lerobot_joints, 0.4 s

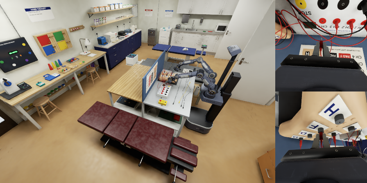R joints 20 53 19 60 5 41 -67, 716 -222 115, 48 50 -72, -71 70 0, 11. L joints -6 46 -11 71 -15 21 1, 738 224 167, 69 -5 -72, 8 100 0, 10. Torso joints 522. Base. Camera 474 1802 1270, 34 -69 -64, -90 -43 -2
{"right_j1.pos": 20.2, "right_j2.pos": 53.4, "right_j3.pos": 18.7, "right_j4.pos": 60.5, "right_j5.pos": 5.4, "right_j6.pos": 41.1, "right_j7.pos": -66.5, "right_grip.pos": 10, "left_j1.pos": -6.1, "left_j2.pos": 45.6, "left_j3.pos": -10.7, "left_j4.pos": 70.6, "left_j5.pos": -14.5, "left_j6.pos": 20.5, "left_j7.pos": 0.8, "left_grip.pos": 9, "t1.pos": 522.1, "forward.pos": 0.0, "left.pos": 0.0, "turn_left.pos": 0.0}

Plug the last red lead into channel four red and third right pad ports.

{"right_j1.pos": 20.2, "right_j2.pos": 53.2, "right_j3.pos": 18.7, "right_j4.pos": 60.6, "right_j5.pos": 5.4, "right_j6.pos": 40.9, "right_j7.pos": -66.5, "right_grip.pos": 0, "left_j1.pos": -4.7, "left_j2.pos": 49.6, "left_j3.pos": -11.4, "left_j4.pos": 72.8, "left_j5.pos": -14.6, "left_j6.pos": 14.0, "left_j7.pos": 1.1, "left_grip.pos": 0, "t1.pos": 522.2, "forward.pos": -0.1, "left.pos": 0.0, "turn_left.pos": 0.0}
